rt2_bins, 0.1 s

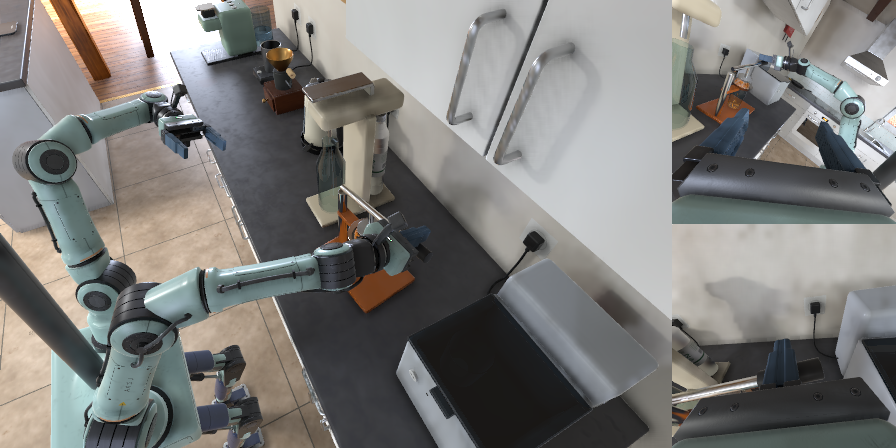R 596 -168 1187, 93 14 -33, 15 -99 0, 0. L 269 288 1200, 34 -94 -7, -87 -34 34, 94. Camera 255 -489 1762, 27 57 -78, 90 -44 -1

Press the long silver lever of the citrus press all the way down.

0 128 128 127 128 128 128 254 128 128 128 128 128 128 0
